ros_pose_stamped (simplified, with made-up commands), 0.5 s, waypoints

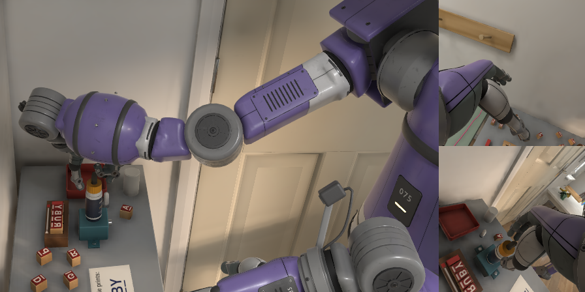R 408 -421 142, 0 0 -100, -98 -20 0, 44, tips 15 17 124, 24 76 125, 6 76 125, -10 40 66. L 442 58 356, 26 -71 -65, -95 -31 -5, 96, tips 15 12 123, 21 -106 124, 4 -106 125, -13 -107 122. Base. Camera 696 442 884, -45 -69 -57, -88 46 14
right_pose: {position: {x: 0.4081, y: -0.4214, z: 0.1423}, orientation: {x: 0.774, y: -0.634, z: -0.002, w: 0.001}}
right_gripper: {position: 0.0435}
right_thumb: {thumb_x: 0.0152, thumb_y: 0.0174, thumb_z: 0.1242}
right_index: {index_x: 0.0241, index_y: 0.0760, index_z: 0.1250}
right_middle: {middle_x: 0.0061, middle_y: 0.0759, middle_z: 0.1250}
right_ring: {ring_x: -0.0102, ring_y: 0.0401, ring_z: 0.0657}
left_pose: {position: {x: 0.4416, y: 0.0582, z: 0.3555}, orientation: {x: 0.730, y: -0.542, z: 0.350, w: 0.227}}
left_gripper: {position: 0.0960}
left_thumb: {thumb_x: 0.0150, thumb_y: 0.0120, thumb_z: 0.1231}
left_index: {index_x: 0.0211, index_y: -0.1056, index_z: 0.1242}
left_middle: {middle_x: 0.0040, middle_y: -0.1062, middle_z: 0.1253}
left_ring: {ring_x: -0.0126, ring_y: -0.1069, ring_z: 0.1215}
base: {forward: 0.0000, left: 0.0000, turn_left: 0.000}

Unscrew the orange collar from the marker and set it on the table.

right_pose: {position: {x: 0.4089, y: -0.4211, z: 0.1305}, orientation: {x: 0.774, y: -0.633, z: -0.002, w: 0.000}}
right_gripper: {position: 0.0293}
right_thumb: {thumb_x: 0.0153, thumb_y: 0.0246, thumb_z: 0.1242}
right_index: {index_x: 0.0241, index_y: 0.0680, index_z: 0.1250}
right_middle: {middle_x: 0.0061, middle_y: 0.0677, middle_z: 0.1250}
right_ring: {ring_x: -0.0102, ring_y: 0.0400, ring_z: 0.0658}
base: {forward: -0.0002, left: -0.0001, turn_left: 0.000}
